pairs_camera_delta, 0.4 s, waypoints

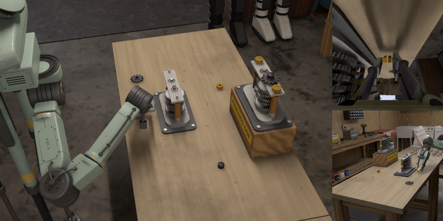R -81 -6 1512, 2 12 99, -100 5 1, 27. Base. Camera 1054, -4 -74 -68

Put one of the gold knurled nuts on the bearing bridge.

position x=-1 y=+9 z=+2 rotation rx=+9.6 ry=-0.6 rz=+0.2 grip=-10 | base forward=+0 left=+0 turn_left=+0.0
